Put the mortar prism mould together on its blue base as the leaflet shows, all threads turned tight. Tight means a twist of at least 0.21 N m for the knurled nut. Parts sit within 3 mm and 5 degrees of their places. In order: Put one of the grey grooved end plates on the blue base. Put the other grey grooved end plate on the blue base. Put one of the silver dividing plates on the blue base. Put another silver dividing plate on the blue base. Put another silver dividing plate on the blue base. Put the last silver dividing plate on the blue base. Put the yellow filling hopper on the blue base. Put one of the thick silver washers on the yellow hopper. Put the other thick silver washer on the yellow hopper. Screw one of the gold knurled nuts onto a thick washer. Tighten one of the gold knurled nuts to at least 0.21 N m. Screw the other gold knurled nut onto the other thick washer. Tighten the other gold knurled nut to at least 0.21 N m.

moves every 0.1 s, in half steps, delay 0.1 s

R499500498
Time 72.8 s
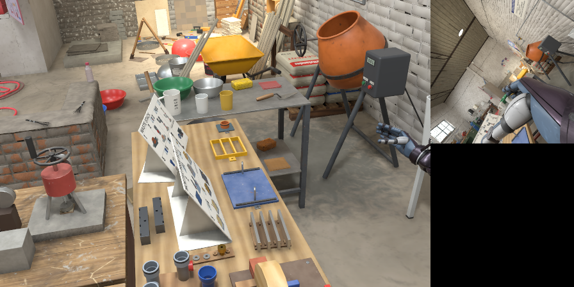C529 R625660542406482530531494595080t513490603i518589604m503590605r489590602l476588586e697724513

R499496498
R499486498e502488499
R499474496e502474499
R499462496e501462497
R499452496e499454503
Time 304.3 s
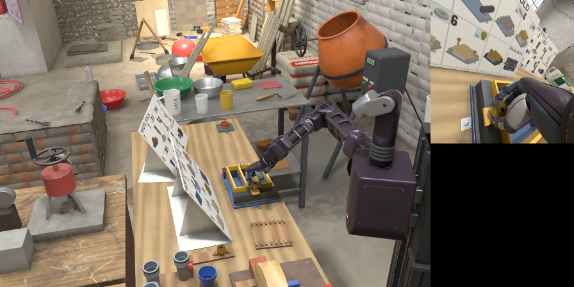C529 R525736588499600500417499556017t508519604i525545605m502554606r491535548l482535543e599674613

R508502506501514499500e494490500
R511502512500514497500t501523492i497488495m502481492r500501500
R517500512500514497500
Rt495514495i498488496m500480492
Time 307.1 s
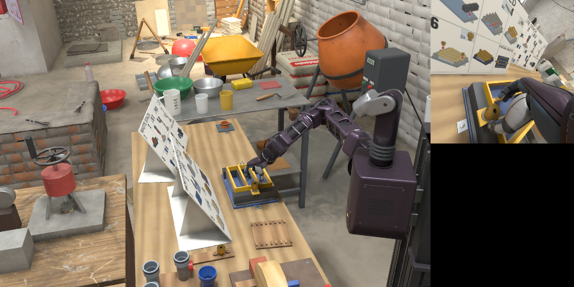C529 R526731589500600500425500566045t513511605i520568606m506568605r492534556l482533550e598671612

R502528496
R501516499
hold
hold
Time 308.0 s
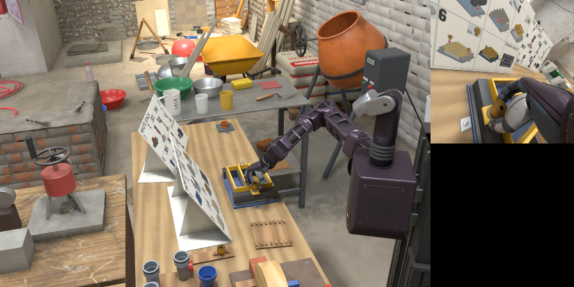C529 R526736588500600500418500557037t513515605i520564606m506564605r492534556l482533550e600674613

R501498499500414500500t500501500i500498500m500499500r500501500
R500498497500416500500t501511498i500493499m500494499r500500499l500500499e541498503
R499498499500444503500t500499500i500501500m500500501r500500501l500500501
R499498499500476503500i500502500m500501500l500500501
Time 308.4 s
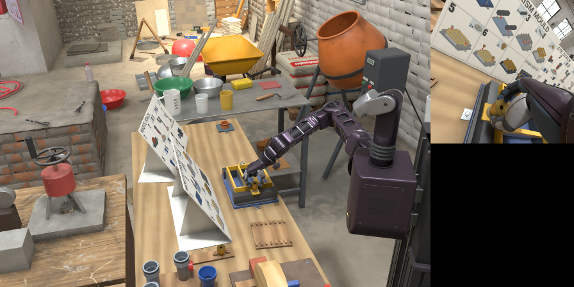C529 R526736588501600500401501511029t513519604i520561605m505561605r492534555l482533550e608674614

Rt499497500
Ri500501500
R500500497r500500499
hold
hold
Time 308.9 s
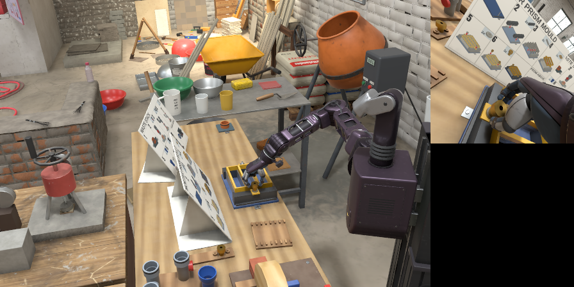C529 R526736588500600500400500501033t513516604i520562605m505562605r492534556l482533551e609674614

R500500497
hold
R500500497
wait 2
Rt500505500i500496500m500495500
hold
Ri500495500m500495500
Rt500499500i500495500m500495500
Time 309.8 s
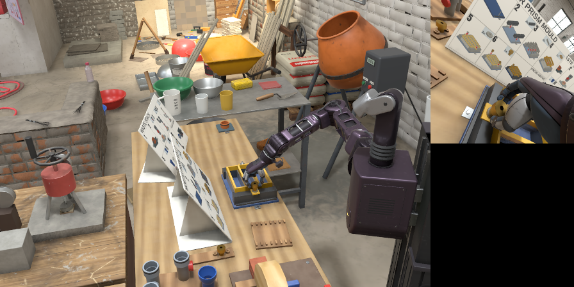C529 R526736588500600500400500501028t513519604i520559605m505559605r492534555l482533551e609674614

Rm499500500
Rt500506499i500499500m500498499l500500499
Rt501518496i499495498m500494497r500500498l500500498
Rt502526492i499490497m500489496
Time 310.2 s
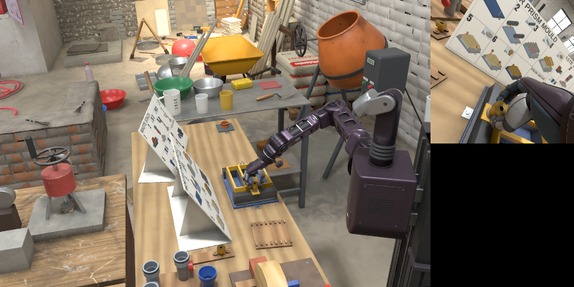C529 R526736588500600500400500501025t513519604i520557605m505557605r492534555l482533550e609674614

R499500499500506500500r500500497l501500498
R499500499500518500500t503524492i498488497m499488496l501501498
R499498499500526500500t503525491r500500498
R499500499500530500500t505527490i498487496m499486495r500500498l500500498
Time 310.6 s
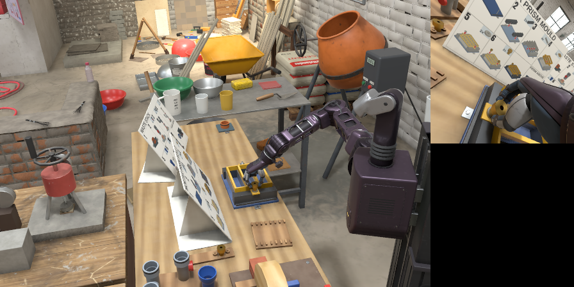C529 R526736588500600500400500506023t512521604i520556605m505556605r492534552l483533548e608674614

R499500499501530499500t505528490m500486494r500500498l500500498
R500500500501530499500r500500498
R500500500500530500500i498489496r500500498l500500498
R500500500500530500500
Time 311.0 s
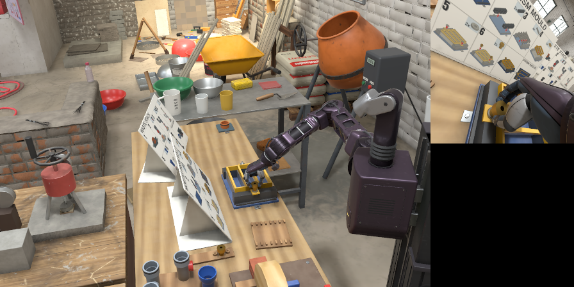C529 R526736588500600500403500526022t509521604i520554605m506557605r492534550l482533545e606674614

R501500501500530500500t509528490m498485494r500501498l500501498e479494495
R501500501501530499500t511528490
R501500501501528499500
R500498500500520500500t513528489r499501499l500501499
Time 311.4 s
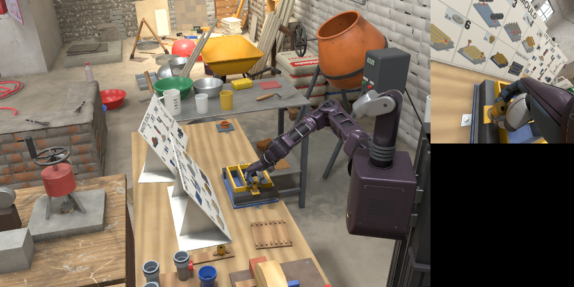C529 R526736588500600500411500547021t507522604i521554605m505557605r492534548l482534543e601673613

R501498501500514500500
R501500501500512500500
R500500500501512499500
R500498500501512499500t514527489i497489496m499485493r500501500
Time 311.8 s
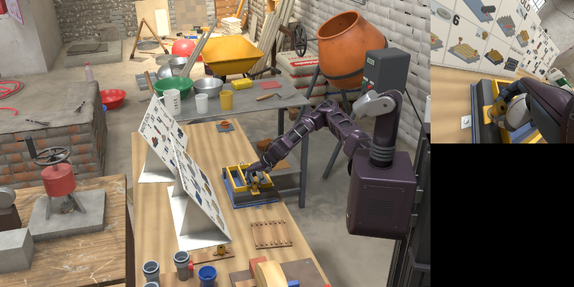C529 R526736588500600500416500554021t508522604i521554605m505557605r491535547l482535542e599673613

R500498500500512500500
R501500501500512500500t515527489
R501500501500512500500
R501498501500512500500t516528489
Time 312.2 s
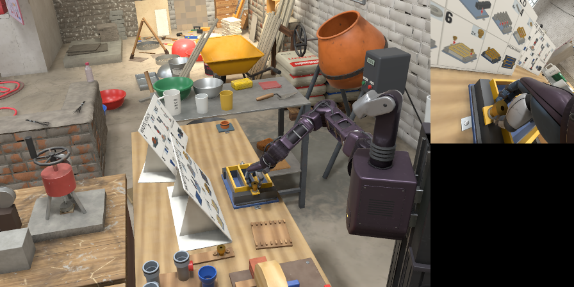C529 R526736588500600500420500560021t508522604i521554605m504557605r491536547l482535542e598673612

R501498501500512500500
R501500501501512499500
R500500500501510499500
Rt517529488i496488496
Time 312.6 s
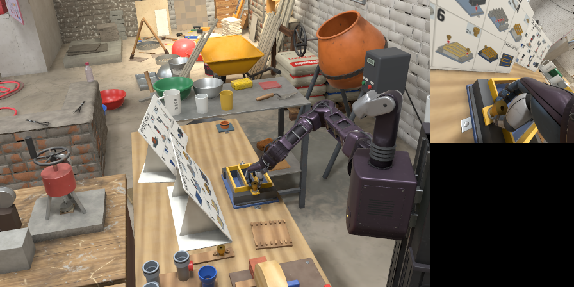C529 R526736588500600500424500565021t509522604i521554605m504557605r491536547l482535542e596673612

hold
R503500503t511527489
Rt492518493i499491497m501487495
R506498497500500500500t489506498
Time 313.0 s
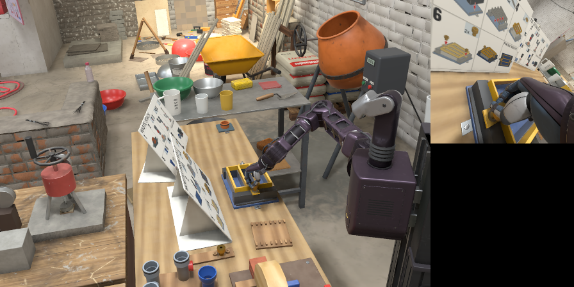C529 R524736588500600500425499566000t526544596i519549604m504553604r491536547l482535542e595673612

Rt490500501
Rt491504499i499490497m500486495
hold
Rt493505499i498490497
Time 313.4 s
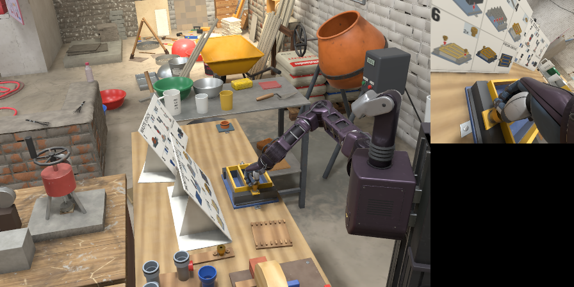C529 R524736588499600501425499566000t525544597i520548604m505552605r491536547l482535542e595673612

Rt493500501i499495498m500490496r500500501l500500501
Rt492487505i500504500m500500498r500497503l500499503
Rt491475507i501512501m500509500r500499505l501497505
Rt490471507i501514501m500510500r500499507l500499504
R509502498t488468507i500510501m500509501l500500502
Rt486465506m500503500l500500501
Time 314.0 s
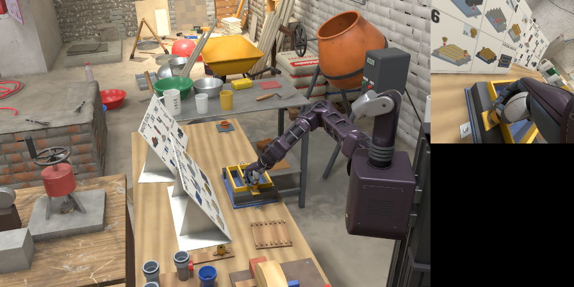C529 R523736588499600501425499566006t525540598i520558605m505559605r492534552l482533547e595673612

Rt483462504l500500501
Rt481459503
Rt479457501l501500501
Rt477457500l501500501
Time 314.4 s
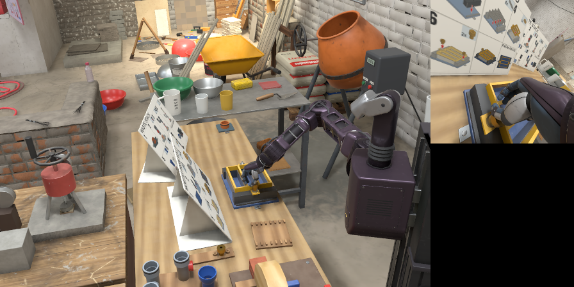C529 R522735589498600500425498567016t523534600i520562605m505562605r492534555l481533548e595672612

Rt475459499
Rt474461498l500500501
Rt499502500
Rt511518504
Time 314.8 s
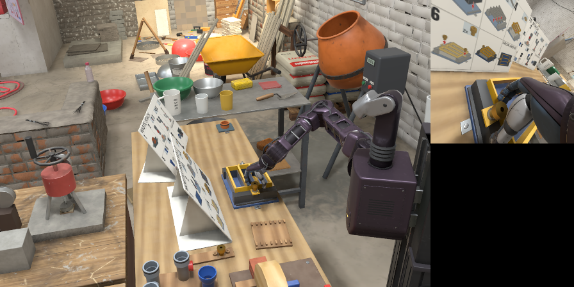C529 R526736588499600500425499566056t498493600i520562605m505562605r492534555l482533549e596673612

Rt513521503
hold
hold
R501498499
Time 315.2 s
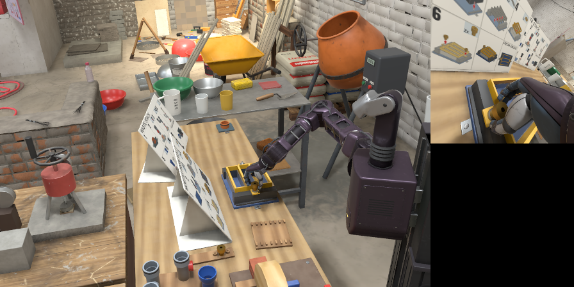C529 R525736588500600500425499566035t511514604i520562605m505562605r492534555l482533550e595673612

R499498499499502499500
hold
R500498497
hold
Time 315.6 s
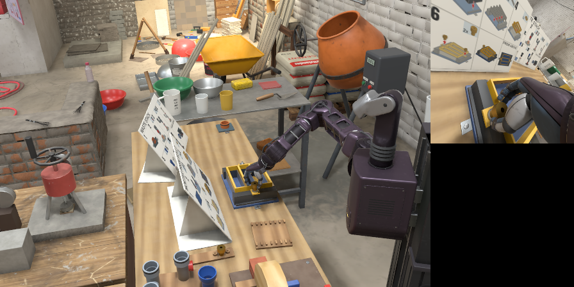C529 R525736588500600500425500567034t512516604i520562605m505562605r492534555l482533550e595673612

hold
R507498502500492500500
R510498505500480500500
R510498505500452500500
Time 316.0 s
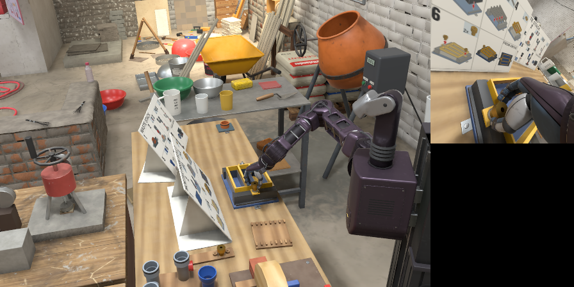C529 R525736588500600500423501564034t512516604i520562605m505562605r492534555l482533550e598673612

R506500500500426500500
R501500499500412500500
R500498497500416500500
R499498499500444500500
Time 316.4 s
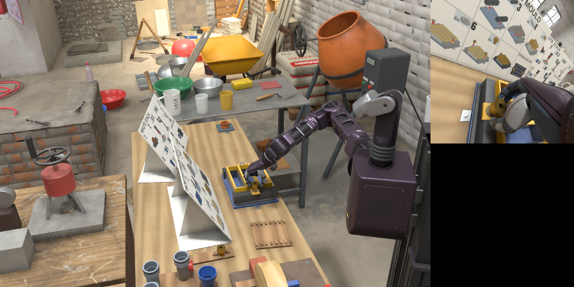C529 R526736589501600500402501519034t512516604i520562605m505562605r492534555l482533550e608675614

hold
hold
hold
Rt501503500i500495500m500496500
hold
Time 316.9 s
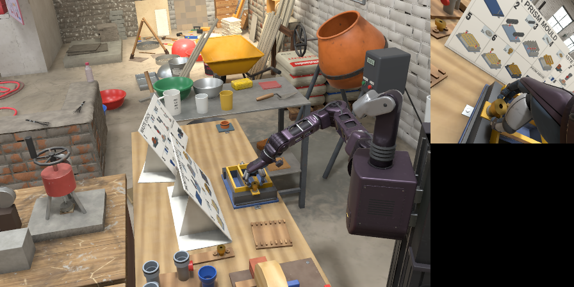C529 R526736589501600500400501502034t512516604i520562605m505562605r492534555l482533550e609675614

Rt501503501i500495500m500496501
Rt500503500i500500499m500495500
Rt500504500m500497500
Rt500504500m500500499
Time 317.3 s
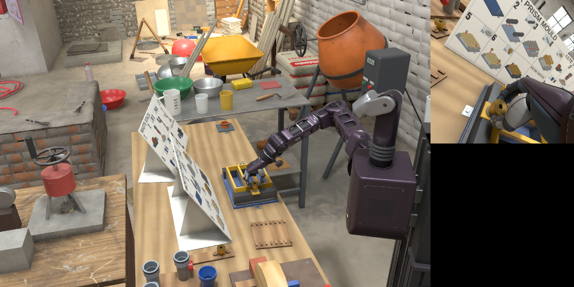C529 R526736589501600500400501502027t513519604i520559606m505558606r492534555l482533550e609675614

Rt500499500i500501500m500499499
Rt501509498i499495500m500493498r500500499
Rt502520494i499490498m500488496r500500497l500500498
Rt503526490i499486497m500485494l501500498
R500498497
R497498494500510503500t503526490i498487496m499484494r500500498l501501498
